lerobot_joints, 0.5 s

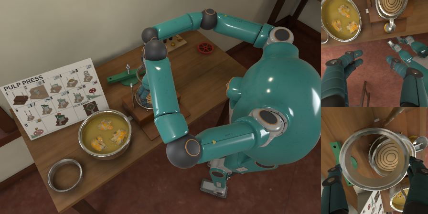R joints 105 29 -74 61 93 -91 -78, 573 -17 194, -1 1 -100, -68 73 1, 126, tips 0 -81 142, 12 81 143, -12 81 143. L joints 112 77 -64 103 -68 107 -75, 438 244 377, 1 0 -100, -67 -75 -1, 54, tips 0 36 146, 12 -35 147, -12 -35 147. Torso joints 453. Base. Camera 226 729 1104, 20 -52 -83, -92 -39 2
{"right_j1.pos": 105.4, "right_j2.pos": 28.8, "right_j3.pos": -73.8, "right_j4.pos": 61.0, "right_j5.pos": 93.1, "right_j6.pos": -91.1, "right_j7.pos": -78.4, "right_grip.pos": 100, "right_thumb_x.pos": 0.0, "right_thumb_y.pos": -80.7, "right_thumb_z.pos": 142.1, "right_index_x.pos": 11.5, "right_index_y.pos": 80.6, "right_index_z.pos": 142.8, "right_middle_x.pos": -11.5, "right_middle_y.pos": 80.8, "right_middle_z.pos": 142.6, "left_j1.pos": 112.1, "left_j2.pos": 76.8, "left_j3.pos": -64.0, "left_j4.pos": 103.1, "left_j5.pos": -67.7, "left_j6.pos": 106.5, "left_j7.pos": -75.5, "left_grip.pos": 43, "left_thumb_x.pos": 0.0, "left_thumb_y.pos": 36.0, "left_thumb_z.pos": 145.5, "left_index_x.pos": 11.5, "left_index_y.pos": -34.7, "left_index_z.pos": 146.6, "left_middle_x.pos": -11.5, "left_middle_y.pos": -34.8, "left_middle_z.pos": 146.7, "t1.pos": 453.2, "forward.pos": 0.0, "left.pos": 0.0, "turn_left.pos": 0.0}

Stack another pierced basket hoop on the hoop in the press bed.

{"right_j1.pos": 107.4, "right_j2.pos": 22.8, "right_j3.pos": -73.5, "right_j4.pos": 61.7, "right_j5.pos": 93.2, "right_j6.pos": -91.1, "right_j7.pos": -86.8, "right_grip.pos": 100, "right_thumb_x.pos": 0.0, "right_thumb_y.pos": -55.7, "right_thumb_z.pos": 150.1, "right_index_x.pos": 11.5, "right_index_y.pos": 63.6, "right_index_z.pos": 148.8, "right_middle_x.pos": -11.5, "right_middle_y.pos": 62.3, "right_middle_z.pos": 149.5, "left_j1.pos": 112.3, "left_j2.pos": 76.8, "left_j3.pos": -63.9, "left_j4.pos": 103.1, "left_j5.pos": -67.6, "left_j6.pos": 106.7, "left_j7.pos": -75.4, "left_grip.pos": 43, "left_thumb_x.pos": 0.0, "left_thumb_y.pos": 35.6, "left_thumb_z.pos": 145.5, "left_index_x.pos": 11.5, "left_index_y.pos": -34.6, "left_index_z.pos": 147.0, "left_middle_x.pos": -11.5, "left_middle_y.pos": -35.2, "left_middle_z.pos": 146.8, "t1.pos": 452.3, "forward.pos": 0.0, "left.pos": 0.0, "turn_left.pos": 0.0}
